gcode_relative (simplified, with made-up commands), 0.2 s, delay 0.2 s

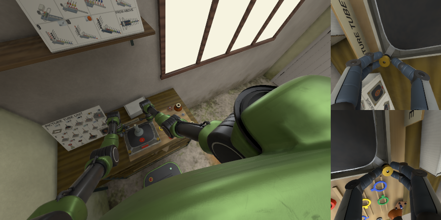R 577 -100 880, 22 0 -97, 97 0 22, 18, tips 0 -17 146, 12 18 147, -12 17 146. L 581 150 880, 20 -7 -98, -91 36 -22, 21, tips 0 21 145, 12 -16 147, -12 -18 146. Base. Camera 98 -31 1820, 47 -23 -85, -43 -90 0

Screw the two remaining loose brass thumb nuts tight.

T1 G91 G1 X-0.3 Y0.6 Z0.2 A0.1 B0.2 C-0.9 S0.5
T1 M100 (thumb) 0.0 3.2 -3.4
T1 M100 (index) 0.0 -5.0 -1.7
T1 M100 (middle) 0.0 -7.6 -2.1
T2 G91 G1 X-0.4 Y0.1 Z0.2 A-0.3 B-0.2 C-1.2 S1.0
T2 M100 (thumb) 0.0 -10.7 -4.6
T2 M100 (index) 0.0 7.9 -3.3
T2 M100 (middle) 0.0 7.8 -3.4
